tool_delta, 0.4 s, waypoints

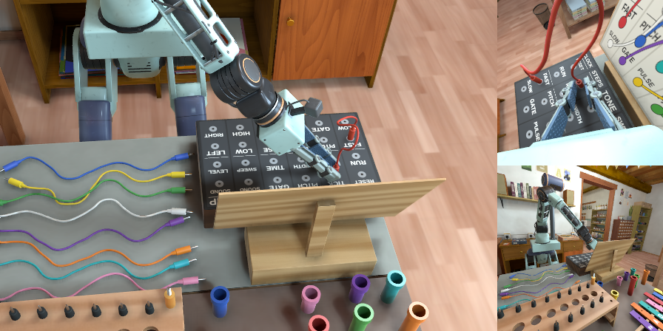R 198 841 722, 67 74 -3, -5 0 -100, 20. Base. Camera 933, 4 76 65, 100 -5 0

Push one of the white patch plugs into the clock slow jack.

R494505438501486542500 B500500500
